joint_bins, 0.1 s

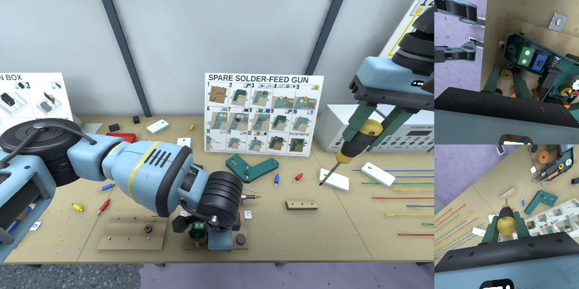R joints 140 55 -83 114 -67 107 -98, 420 -263 302, -1 1 -100, 34 94 0, 31. L joints 112 12 -102 117 -101 81 17, 337 -5 21, 0 1 -100, 100 0 0, 31. Torso joints 393. Base. Head 0 45. Camera 200 0 499, 71 0 -71, 0 -100 0

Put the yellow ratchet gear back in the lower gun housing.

128 128 128 128 128 128 128 1 128 128 128 129 127 128 129 66 128 128 128 128 128 128
